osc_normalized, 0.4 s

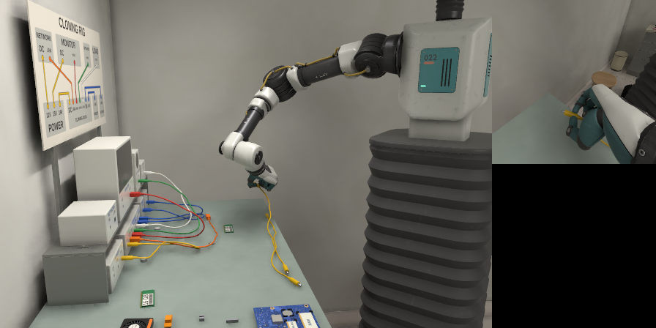R 53 -556 100, -26 -54 -80, -90 44 0, 0, tips 18 35 106, 19 55 108, 7 45 63, -10 43 56, -22 42 51. Base. Camera 1167 189 470, -80 -57 -21, -58 81 0

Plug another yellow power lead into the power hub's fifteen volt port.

[-0.001, -0.003, 0.000, 0.000, 0.000, 0.000, 1.00, 0.000, 0.000, 0.000, 0.000, 0.000, 0.000, 0.000, 0.000, 0.000, 0.000, 0.000, 0.000, 0.000, 0.000, 0.000, 0.052, -0.064, 0.157]
